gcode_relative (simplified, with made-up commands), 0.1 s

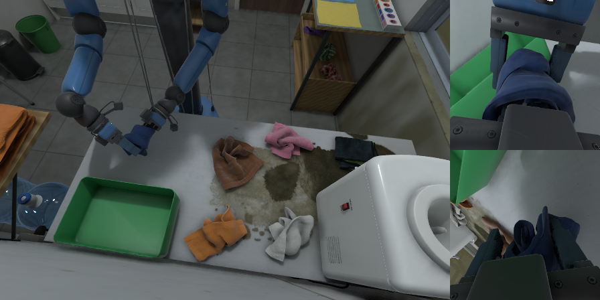R 527 4 870, 16 61 -77, -48 -64 -60, 68. L 501 11 883, 86 -47 -20, -48 -64 -60, 10. Base. Camera 824 367 1540, -45 -5 -89, -14 99 2

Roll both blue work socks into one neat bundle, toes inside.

T2 G91 G1 X1.0 Y-1.0 Z0.1 A0.0 B0.0 C0.0 S5.2
